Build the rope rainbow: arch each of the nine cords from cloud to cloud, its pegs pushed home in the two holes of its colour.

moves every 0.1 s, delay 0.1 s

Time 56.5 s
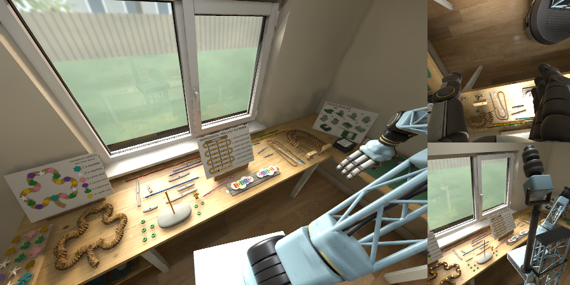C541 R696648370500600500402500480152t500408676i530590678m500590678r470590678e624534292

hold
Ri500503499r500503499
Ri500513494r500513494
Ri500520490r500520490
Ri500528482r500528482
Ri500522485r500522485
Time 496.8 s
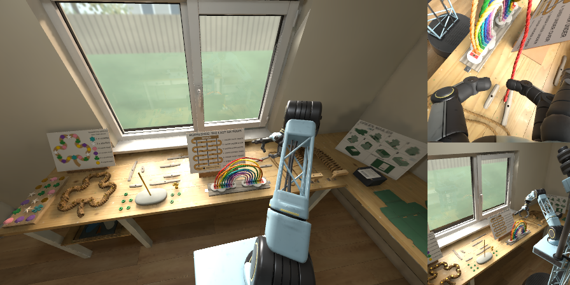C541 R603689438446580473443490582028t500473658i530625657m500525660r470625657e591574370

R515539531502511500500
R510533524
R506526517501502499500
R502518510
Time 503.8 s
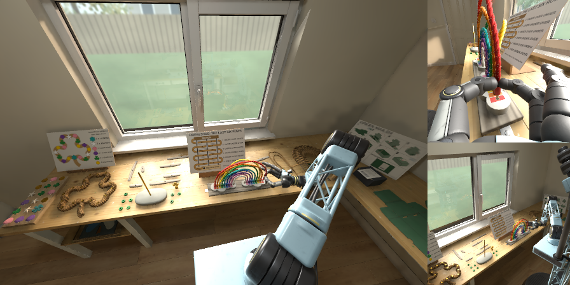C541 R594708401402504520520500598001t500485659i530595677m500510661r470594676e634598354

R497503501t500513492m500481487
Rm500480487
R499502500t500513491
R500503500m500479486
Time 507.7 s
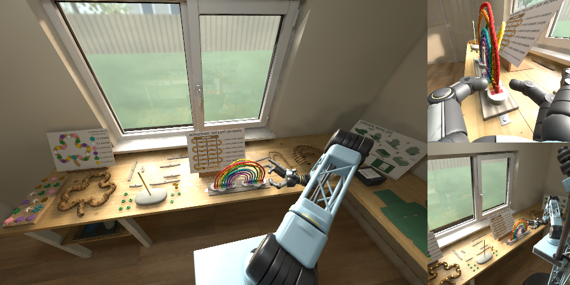C541 R603703400402507520520500598040t500467658i530624657m500531660r470625657e635592351

R519469496
R516475497
R511483498
R507489498
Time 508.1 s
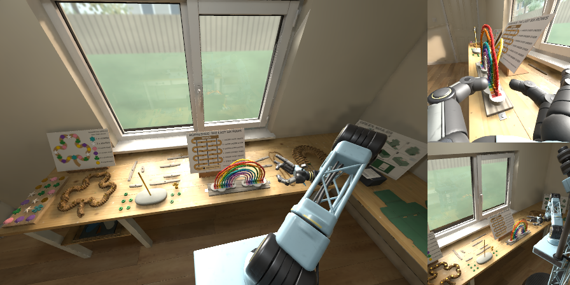C541 R611692398402508520520500598040t500467658i530624657m500531660r470625657e635586347

R503495499
hold
hold
hold
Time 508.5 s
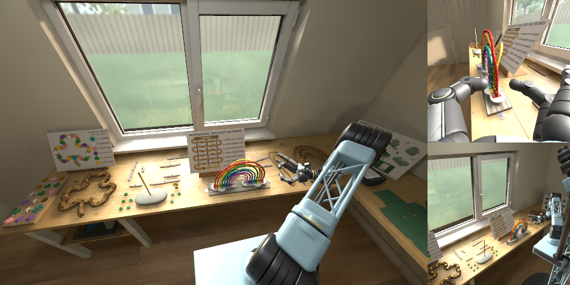C541 R613689398402507520520500598040t500467658i530624657m500531660r470625657e636584346

hold
hold
hold
hold
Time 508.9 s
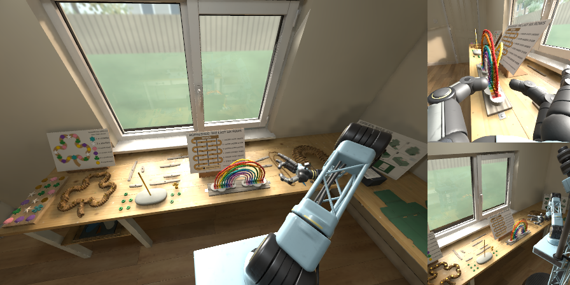C541 R612689398402507520520500598040t500467658i530624657m500531660r470625657e636585346

hold
hold
hold
hold
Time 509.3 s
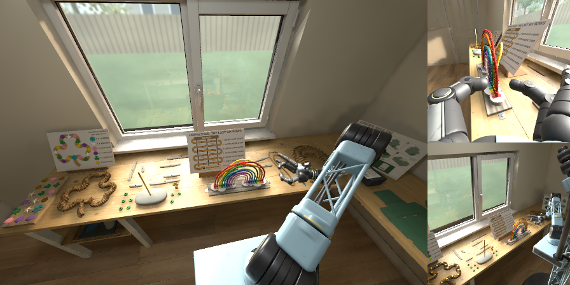C541 R612689398402507520520500598040t500467658i530624657m500531660r470625657e636585346

done
